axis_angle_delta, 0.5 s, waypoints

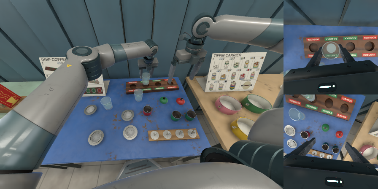R 498 -338 238, 0 0 -100, 0 -100 0, 128. L 712 -187 119, 26 0 -97, 0 -100 0, 66. Base. Head -13 49. Camera 132 -21 595, 64 -15 -75, -22 -97 0

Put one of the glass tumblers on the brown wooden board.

right position: 0.0 0.0 0.0
left position: 0.0 -0.1 -3.6; rotation: 0.36 -0.89 -0.28 0.1; gripper: 5.8
base: 0.0 0.0 0.0
